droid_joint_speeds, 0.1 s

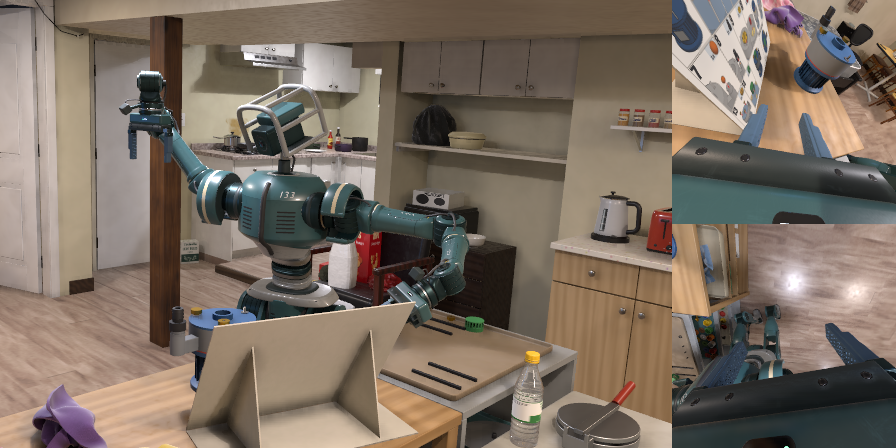R joints 0 134 40 98 -36 111 -144, 297 -292 467, 0 0 -100, 0 -100 0, 110. L joints 62 88 -73 78 -26 58 -71, 481 476 156, 57 -66 -49, -65 -73 22, 45. Torso joints 411. Base. Camera 1866 950 652, -91 -38 -18, -39 92 5

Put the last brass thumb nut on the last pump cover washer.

[-0.01, 0.00, 0.00, 0.00, 0.00, 0.00, 0.00, 0.00, -0.20, -0.25, -0.08, -0.81, 0.79, 0.49, 0.00, 0.59, 0.000, 0.000, 0.000, 0.00]
